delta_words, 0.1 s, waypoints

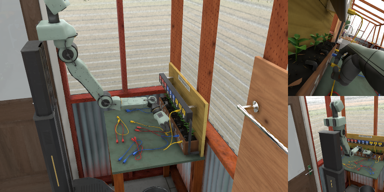R 163 1056 1522, 39 89 -24, 19 -34 -92, 0, tips 23 42 129, 28 66 131, 8 54 75, -14 52 67. Base. Camera 1121, -1 45 89, 100 2 0

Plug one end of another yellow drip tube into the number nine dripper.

R right 6 up 1 away 1 tipaway 0 open 1t501511495i499488492m500500500r500500499 B500500500
